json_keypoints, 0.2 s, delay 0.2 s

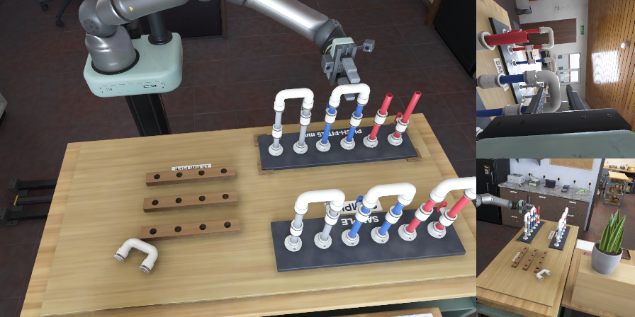R 468 667 238, 100 1 2, -2 -1 100, 43. Base. Camera 1077 370 803, -60 2 -80, 8 100 -4
{"arm": {"points": [348.4, 666.3, 235.6, 469.0, 667.5, 206.7, 467.7, 667.1, 269.4]}, "base": [0.0, 0.0, 0.000]}

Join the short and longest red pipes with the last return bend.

{"arm": {"points": [315.6, 663.9, 239.1, 436.0, 665.1, 209.3, 435.2, 664.9, 272.1]}, "base": [0.0, 0.1, 0.000]}
